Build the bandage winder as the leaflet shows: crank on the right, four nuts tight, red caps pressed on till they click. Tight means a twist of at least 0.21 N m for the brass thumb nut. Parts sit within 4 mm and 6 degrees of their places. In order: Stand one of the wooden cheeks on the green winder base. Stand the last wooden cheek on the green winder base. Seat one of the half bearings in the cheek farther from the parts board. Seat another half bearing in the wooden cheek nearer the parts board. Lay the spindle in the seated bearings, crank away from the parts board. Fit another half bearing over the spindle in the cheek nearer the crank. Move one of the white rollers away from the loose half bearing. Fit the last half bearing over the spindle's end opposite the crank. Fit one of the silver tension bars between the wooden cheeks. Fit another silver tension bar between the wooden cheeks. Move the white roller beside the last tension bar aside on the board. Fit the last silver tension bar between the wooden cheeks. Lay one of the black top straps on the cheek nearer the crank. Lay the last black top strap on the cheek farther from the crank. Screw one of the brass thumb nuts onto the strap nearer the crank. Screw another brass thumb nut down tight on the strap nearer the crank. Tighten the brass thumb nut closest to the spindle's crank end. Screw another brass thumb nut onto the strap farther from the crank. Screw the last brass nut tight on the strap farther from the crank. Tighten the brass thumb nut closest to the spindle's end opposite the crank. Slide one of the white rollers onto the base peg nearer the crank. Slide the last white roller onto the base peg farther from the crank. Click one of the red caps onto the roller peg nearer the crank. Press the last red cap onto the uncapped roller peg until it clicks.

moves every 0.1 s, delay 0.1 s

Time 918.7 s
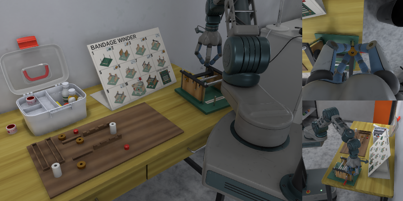C532 R570625544500600500595500468022t500479656i520500657m500520657r480500657e570528479

R499499499500554500500e497500499
R499499500500534500500t500505498
Ri489500495m500490495r511500495
Rt500504499i491500496m500492496r509500496
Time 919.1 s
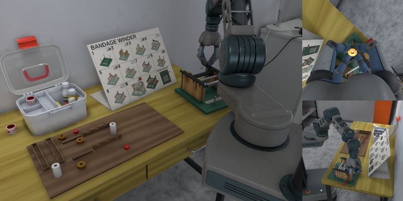C532 R570625544500600500549500413022t500479656i520500657m500520657r480500657e568529479

R499498500500500500500t500503499i493500497m500493497r507500497
Ri492500497m500492497r508500497
Ri493500497m500493497r507500497
Rt500502499i494500497m500495497r506500497
Rt500501500i498500499m500498499r502500499
R499497499500496500500t500499500i501500500m500501500r499500500
R500497499500475500500t500497500i503500500m500503500r497500500
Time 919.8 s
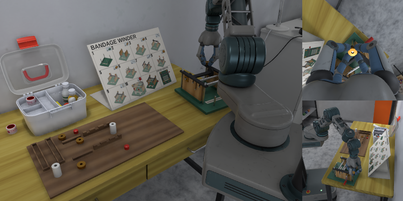C532 R570625544500600500548500412023t500479657i521500657m500521657r479500657e568529479

R500499500500454500500t500496500i504500500m500504500r495500500
R500501500500444500500i502500499r496500500
R500501500500442500500
R501500500500441500500t500499500i501500500m500502500r498500500
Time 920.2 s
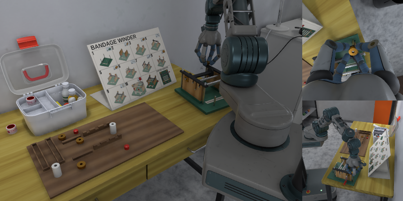C532 R570624544500600500588500452030t500475657i525500657m500524657r475500657e569528479

R501500500500441500500t500499500i502500500m500502500
R500500500500442500500t500499500r498500500
R500500500500442500500t500499500e509500501
R500500500500442500500
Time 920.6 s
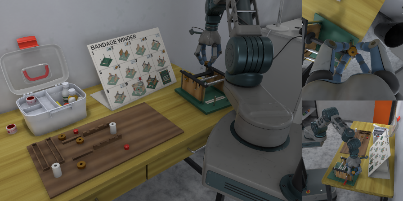C532 R570624544500600500593500536034t500474657i527500657m500526657r474500657e571528479

R501500500499442500500
R499500499499441500500m500501500
R499500500500441500500
R501500500500442501500
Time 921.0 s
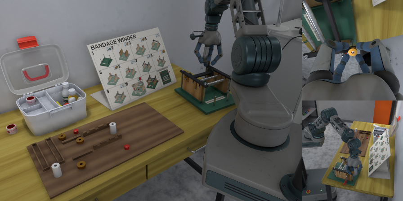C532 R570624544500600500532500595035t500473657i527500657m500527657r473500657e574528479

R501500500500442500500
R500500500500442500500
R499500500500441500500
R500500500500441500500e507504500
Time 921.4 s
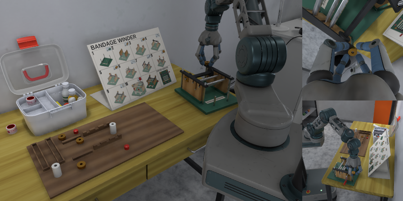C532 R570624544500600500448500586035t500473657i527500657m500528657r473500657e576529479

R500500500500442500500
R500500499500442500500
R499500500500442500500
R499500500500442500500
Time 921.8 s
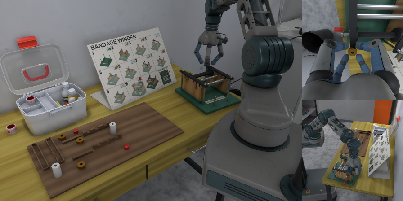C532 R570625544500600500401500515035t500473657i527500657m500528657r473500657e579530479

R501499500500442500500
R500499500500441500500
R500500500500445500500
R500501500500466500500
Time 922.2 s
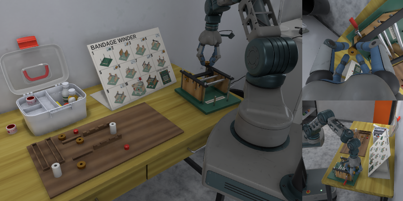C532 R570624544500600500425500434035t500473657i527500657m500528657r473500657e580531479

R500500500500488500500
hold
hold
Rt500504500i496500500m500496500r504500500
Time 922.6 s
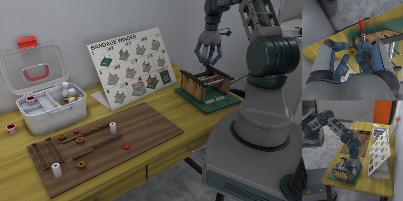C532 R570624544500600500448500414035t500473657i527500657m500528657r473500657e581532479

hold
Rt500504500m500496500
Rt500503500i496500500m500496500r504500500
Rt500502499i497500499m500497499r503500499
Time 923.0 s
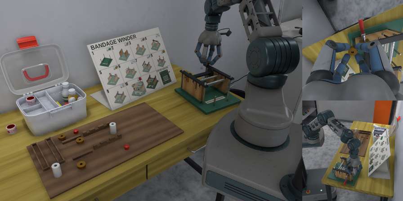C532 R570624544500600500448500415028t500477657i524500657m500524657r476500657e581531479

Rt500505498i493500497m500493497r507500497
R500500499500504500500
R500500499500524500500t500503499i495500498m500496498r504500498e501500499
R500500499500546500500t500503499i495500498m500495498r505500498
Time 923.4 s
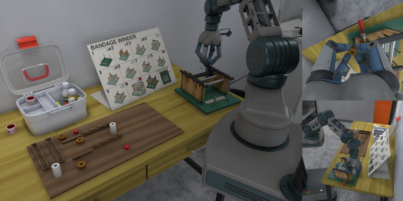C532 R570625544500600500442500418023t500479657i521500656m500521656r479500656e581531479

R500500499500556500500t500504499i494500498
R500500500500558500500t500505498i493500497m500494497r507500497
R500500500500559500500t500506497i492500496m500493496r508500496
R500500499500559500500m500492496r509500496
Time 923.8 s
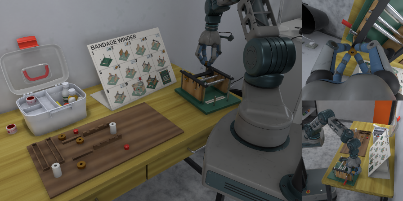C532 R570625544500600500401500487022t500479657i521500656m500520656r479500656e579530479

R500499499500558500500i492500496e498499501
R500499499499558500500m500492497
R500499499499559500500
R499500499500559500500
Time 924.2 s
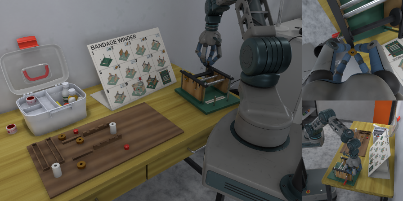C532 R570625544500600500426500567022t500479656i521500656m500521656r479500656e578530479

R499500499500558500500
R500499499500558500500
R500499499500559500500
R500499499500559500500
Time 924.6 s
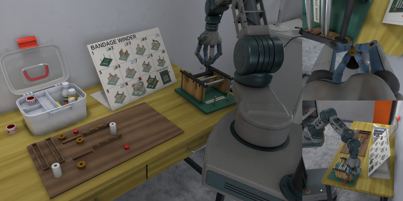C532 R570625544500600500504500600022t500479656i521500656m500520656r480500656e575529479

R499499499500558500500e497499500
R499499499500558500500
R499499499500558500500
R499499499500559500500
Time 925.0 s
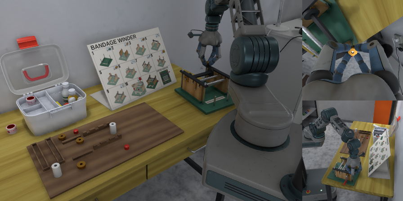C532 R570625544500600500579500561022t500479656i521500656m500521656r480500656e573528479

R499499499500559500500
R499499500500558500500
R499499500500558500500
R499499500500559500500
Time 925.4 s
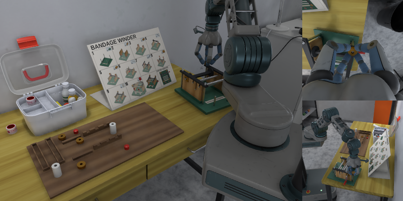C532 R570625544500600500598500479022t500479656i521500656m500520656r480500656e571528479

R499499500500559500500
R499499499500554500500
R499499499501534500500
hold
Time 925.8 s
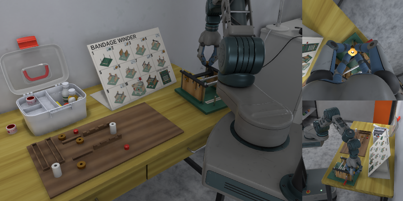C532 R570625544500600500552500415022t500479656i521500656m500520656r480500656e568529479

R500499500500502500500
hold
hold
hold
hold
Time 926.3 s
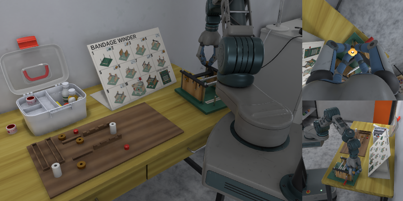C532 R570625544500600500548500412022t500479656i521500656m500520656r480500656e568529479

Rt500503499i495500498m500495498r504500498
R499498500
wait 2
R499497500t500503499i496500498m500496498r504500498
R500497500500496500500t500501499i499500499m500499499r501500499e503498500
R500497500500475500500t500499500i501500500m500501500r499500500e505497500
R500498499500454500500t500496500i503500500m500503500r496500500
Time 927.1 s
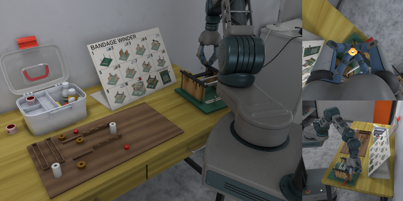C532 R570624544500600500554500416024t500479656i522500656m500522656r479500656e568529479

R500500499500444500500
R500501500500442500500r498500500
R500501500500441500500
R500500500500441500500t500499500m500501500r499500500
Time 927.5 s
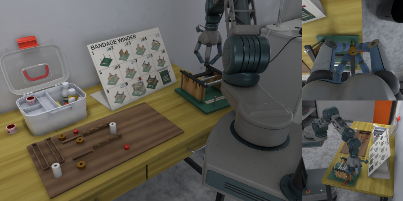C532 R570624544500600500598500482030t500475656i525500656m500524656r476500656e570528479

R500500500500442500500t500498501i501500501m500502501r498500501
R500500500500442500500i502500501e509501501
R500500500500442500500m500502501r498500502
R501500500499441500500r498500501
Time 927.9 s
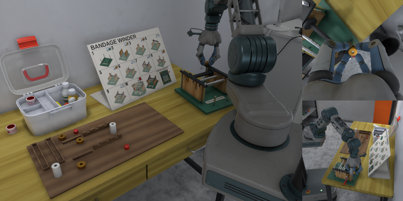C532 R570624544500600500577500564033t500473657i526500657m500526657r475500656e572528479

R500500500499441500500t500499500
R500501500500446500500i501500500m500501500
R501500499500466500500
R500500499
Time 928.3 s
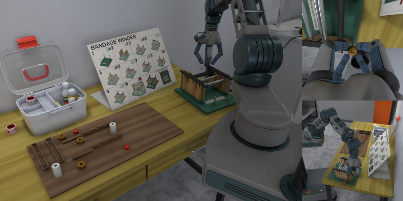C532 R570624544500600500507500600035t500473657i527500657m500527657r473500657e575528479

R499500500500498500500
hold
hold
Rt500505500i496500500m500495500r505500500
hold
